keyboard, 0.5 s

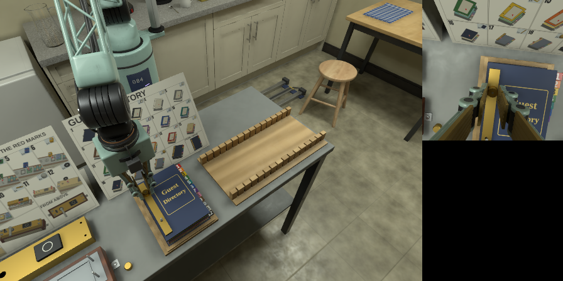R -231 672 405, 0 100 0, 83 0 55, 21. Base. Camera 1618, -3 74 67, 100 4 0

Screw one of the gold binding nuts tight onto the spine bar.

> e5 z13
